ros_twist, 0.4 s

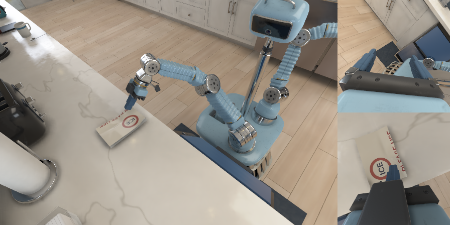R -345 -598 965, -16 -62 -77, -97 25 0, 0. L 380 295 964, 35 -73 -59, -74 -60 30, 94. Camera 224 -837 1591, -49 41 -76, 71 70 -8

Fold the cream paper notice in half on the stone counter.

right_twist: {linear: {x: -0.047, y: 0.020, z: -0.055}, angular: {x: -0.04, y: 0.00, z: 0.06}}
right_gripper: {position: 0.000}
left_twist: {linear: {x: 0.001, y: -0.001, z: 0.000}, angular: {x: 0.00, y: 0.00, z: 0.00}}
left_gripper: {position: 0.094}
